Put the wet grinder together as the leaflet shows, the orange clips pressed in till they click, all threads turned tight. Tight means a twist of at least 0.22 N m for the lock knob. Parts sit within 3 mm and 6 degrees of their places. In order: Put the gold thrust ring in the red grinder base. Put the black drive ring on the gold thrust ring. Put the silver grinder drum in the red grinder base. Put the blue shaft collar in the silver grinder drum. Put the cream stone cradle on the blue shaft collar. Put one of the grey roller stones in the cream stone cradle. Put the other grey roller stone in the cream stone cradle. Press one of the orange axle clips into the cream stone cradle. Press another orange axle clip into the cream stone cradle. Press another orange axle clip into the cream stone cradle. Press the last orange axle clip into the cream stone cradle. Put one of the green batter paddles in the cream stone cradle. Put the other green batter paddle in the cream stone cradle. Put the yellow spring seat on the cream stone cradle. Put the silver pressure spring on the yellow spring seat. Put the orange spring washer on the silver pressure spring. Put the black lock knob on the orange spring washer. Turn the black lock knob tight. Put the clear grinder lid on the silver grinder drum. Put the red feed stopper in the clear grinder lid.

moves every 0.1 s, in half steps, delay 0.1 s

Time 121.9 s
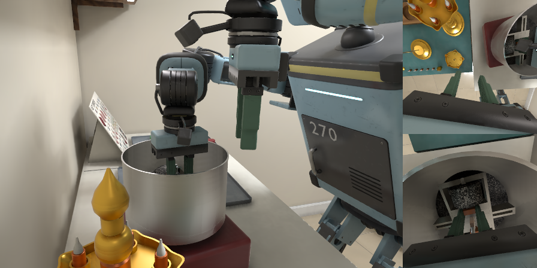C516 R490572393501600500408501460024e497510469 L517530347500600500500500600040e583486309

R500500502
R499500504
hold
L500500500
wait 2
R500508502504500501500
R502516502
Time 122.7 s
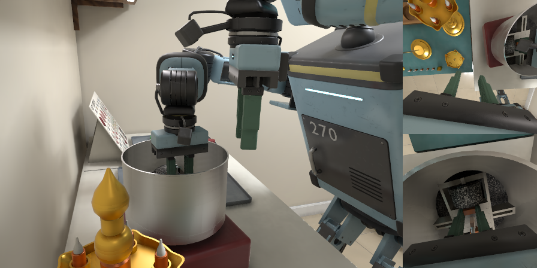C516 R490572393501600500408501460024e497510470 L517530346500600500500500600040e583486308

R502526502504500501500
R502534502504500501500
R499536504
R499532504
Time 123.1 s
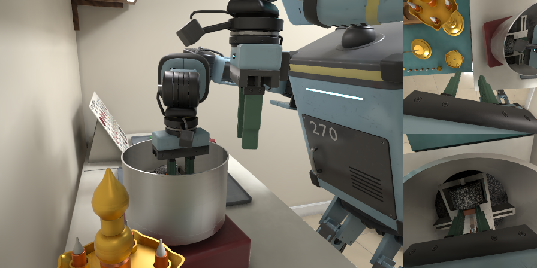C516 R490572393499600501408499460024e497510468 L517530347500600500500500600040e583486309

R499520504501500496500
R499510504
R501506504500500498500
hold
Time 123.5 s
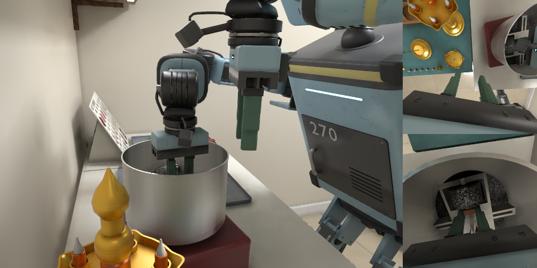C516 R490572393500600501408500460024e497510469 L517531347500600500500500600040e583486308

hold
hold
R499502504500500498500
R499498504
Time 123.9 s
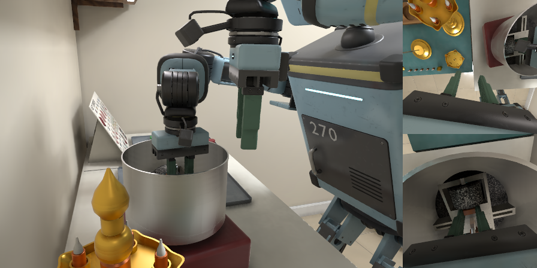C516 R490572393500600500408500460024e497510469 L517530346500600500500500600040e583486308

R502496502
hold
hold
hold
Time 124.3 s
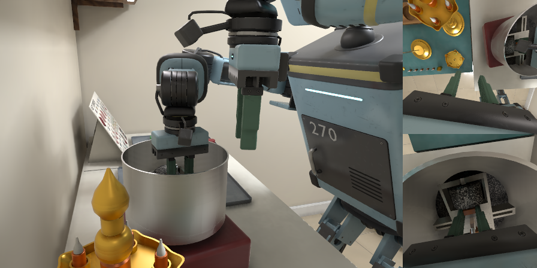C516 R490572393500600500408500460024e497511469 L517530346500600500500500600040e583486308

R500496502
hold
hold
R500500502
R498504502500500500510
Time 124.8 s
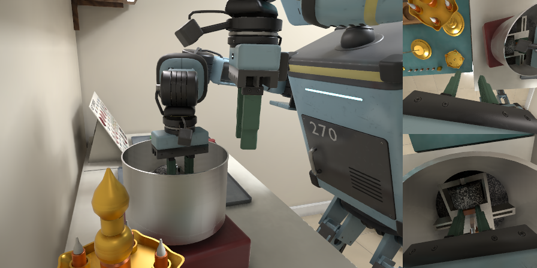C516 R490572393501600500408501460024e497511469 L517530346500600500500500600040e583486309

R498504502500500500507
hold
hold
R502498500
R502488500
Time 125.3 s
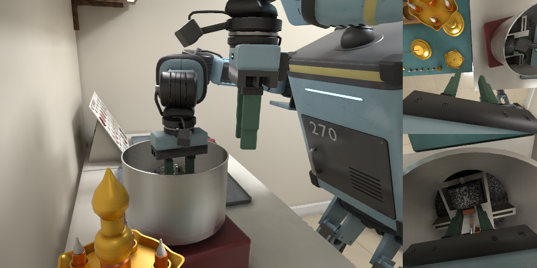C516 R490572394500600500408501460031e497511470 L517530347500600500500500600040e583486309

R500474500
R500452500
R500432500e506464501
R500420510e507454507
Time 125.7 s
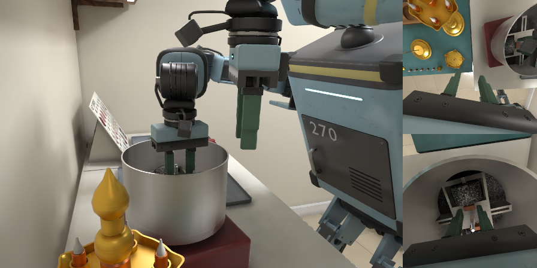C516 R490567394501600500408501460031e497508470 L517530347500600500500500600040e583486308

R502418527500500500507e504458525
R500430563500502498500e497466560
R501450595498502498500e495476594
R502466616e497488619
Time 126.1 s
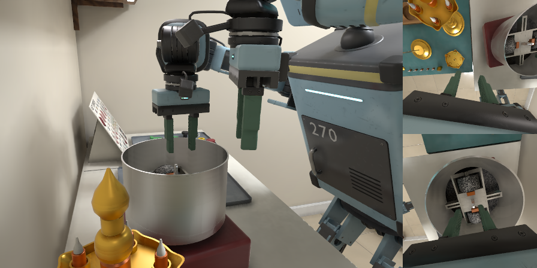C516 R490550400501600500408501460038e498499477 L517530346500600500500500600040e583486308

R503480624498502498500e504498626
R502492626498504498500e513506625
R502504626498502498500e521514623
R503518624498502498500
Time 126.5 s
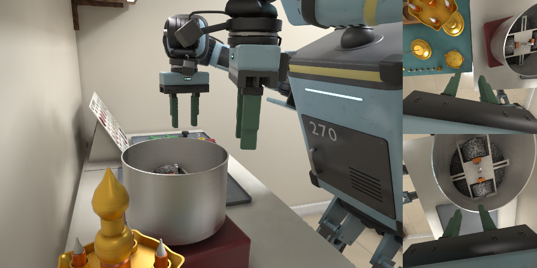C516 R491544430501600498407500462038e501499511 L517530347500600500500500600040e583486308

R501530622498502498500
R501536620
R501540620498502500500
R502544618
